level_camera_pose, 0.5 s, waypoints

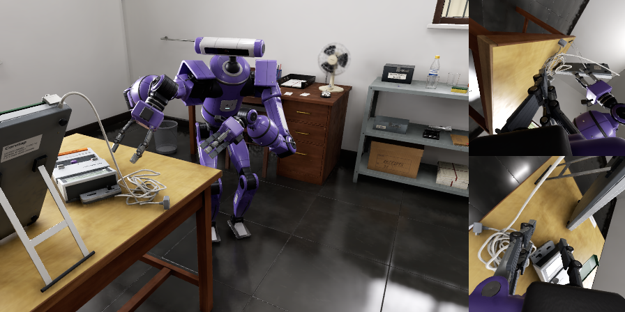R -341 422 992, -47 72 -51, -86 -51 6, 56. L -98 519 1250, -64 37 -67, 29 -68 -67, 0. Camera 1376, 0 40 92, 100 -1 0
R415605498453572449414449506056 L476630563436537433529432433000

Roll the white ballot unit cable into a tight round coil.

R418603505473583452408493539056 L476630562
